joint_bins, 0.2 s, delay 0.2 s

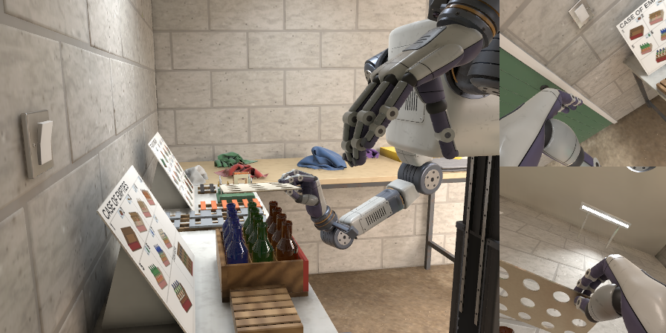R joints -28 11 -15 99 11 75 1, 360 -163 215, 93 22 28, -24 -21 95, 0, tips 14 41 123, 22 53 125, 5 53 125, -10 43 56, -22 42 50. L joints 110 112 -85 134 -93 78 -157, 349 430 389, 0 0 -100, -100 0 0, 96, tips 15 12 123, 21 -106 124, 4 -106 125, -13 -107 122, -28 -104 102. Torso joints 796. Base. Camera 580 895 467, -12 -97 -19, -99 13 -2

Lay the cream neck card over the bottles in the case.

129 134 129 124 120 128 124 0 128 128 128 128 128 128 128 128 128 128 128 128 128 128 128 128 128 128 128 128 128 128 255 128 128 128 128 128 128 128 128 128 128 128 128 128 128 128 128 128 128 128
